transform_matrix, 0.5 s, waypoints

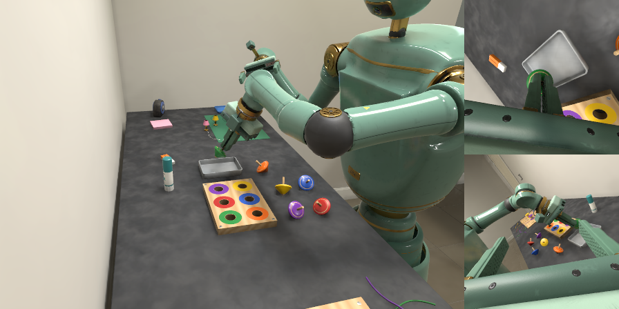R 368 -314 1044, 42 91 -7, 84 -41 -35, 110. L 523 -115 889, 37 -31 -88, -50 73 -46, 5. Camera 737 749 1290, -23 -87 -44, -97 25 2
right matrix: 0.345 0.841 0.418 0.368 -0.088 -0.414 0.906 -0.314 0.935 -0.349 -0.069 1.044; gripper: 0.110
left matrix: -0.783 -0.503 0.365 0.523 -0.612 0.729 -0.307 -0.115 -0.112 -0.464 -0.879 0.889; gripper: 0.005

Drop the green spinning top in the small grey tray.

right matrix: 0.344 0.841 0.418 0.368 -0.087 -0.414 0.906 -0.314 0.935 -0.348 -0.069 1.045
left matrix: -0.785 -0.500 0.366 0.519 -0.609 0.728 -0.313 -0.124 -0.110 -0.469 -0.876 0.844; gripper: 0.000
